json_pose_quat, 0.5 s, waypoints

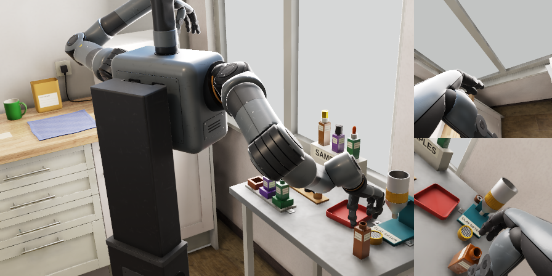R 271 -482 131, 2 0 -100, 92 -39 2, 57, tips 17 10 124, 27 83 125, 6 84 125, -13 40 66. L 487 275 566, 0 0 -100, -100 0 0, 96, tips 17 13 122, 29 -106 123, 6 -107 125, -18 -107 121. Camera -948 -857 898, 74 55 -38, 58 -82 -6
{"right": {"position": [0.271, -0.482, 0.131], "rotation": [0.005, 0.832, 0.554, 0.006], "gripper": 0.057, "thumb": [0.017, 0.010, 0.124], "index": [0.027, 0.083, 0.125], "middle": [0.006, 0.084, 0.125], "ring": [-0.013, 0.040, 0.066]}, "left": {"position": [0.487, 0.275, 0.566], "rotation": [0.000, 0.707, -0.707, 0.000], "gripper": 0.096, "thumb": [0.017, 0.013, 0.122], "index": [0.029, -0.106, 0.123], "middle": [0.006, -0.107, 0.125], "ring": [-0.018, -0.107, 0.121]}}

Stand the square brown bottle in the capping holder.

{"right": {"position": [0.271, -0.482, 0.087], "gripper": 0.042, "thumb": [0.017, 0.017, 0.124], "index": [0.027, 0.075, 0.125], "middle": [0.006, 0.075, 0.125], "ring": [-0.013, 0.040, 0.067]}}
